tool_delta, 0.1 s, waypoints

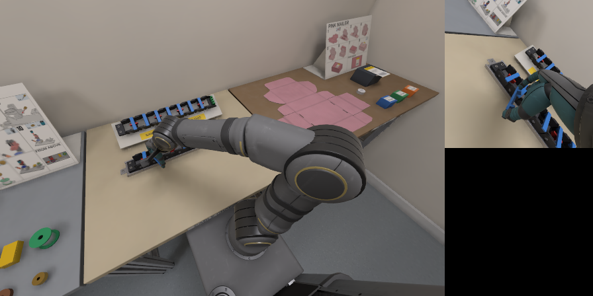R -226 456 310, -10 99 -11, -71 0 71, 35, tips 13 6 105, 13 70 105, 5 38 53. Base. Head -27 52. Camera 1375, 0 78 62, 100 0 0

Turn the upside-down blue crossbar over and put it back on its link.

R536477538509567479486t501512499i501489499m500500500 B500500500 E501500
